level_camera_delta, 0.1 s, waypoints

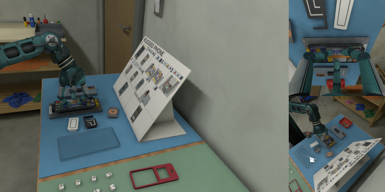R -242 449 708, -4 99 13, -99 -6 15, 30, tips 0 -23 152, 21 12 152, -20 12 152. Base. Camera 498, 5 49 87, 100 -9 0

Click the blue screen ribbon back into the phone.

R499506501500500501501t500500501i500499501m500500501 B500500500
